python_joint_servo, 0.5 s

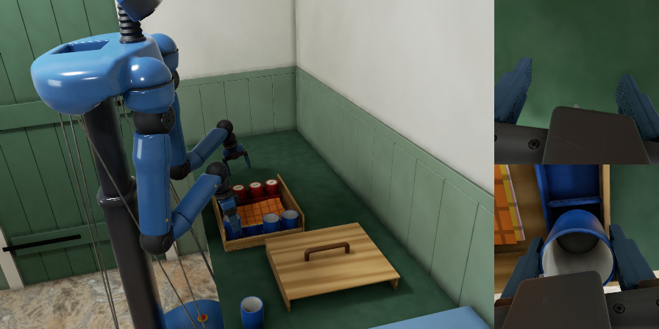R joints -49 -18 129 -6 -103 38, 270 -32 95, 17 3 -99, 17 -99 0, 66. L joints 47 -7 115 8 -99 -130, 339 445 75, 21 2 -98, -97 -8 -21, 90. Torso joints 729. Base. Camera 231 -1323 955, 7 90 -44, 99 -12 -8
right.servo_j([-0.863, -0.313, 2.249, -0.113, -1.802, 0.661])
right.gripper.move(0.066)
left.servo_j([0.815, -0.115, 2.006, 0.139, -1.725, -2.266])
left.gripper.move(0.090)
torso.move(0.729)
base.move(0.000, 0.000, 0.000)

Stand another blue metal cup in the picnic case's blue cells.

right.servo_j([-0.859, -0.322, 2.214, -0.111, -1.757, 0.662])
right.gripper.move(0.061)
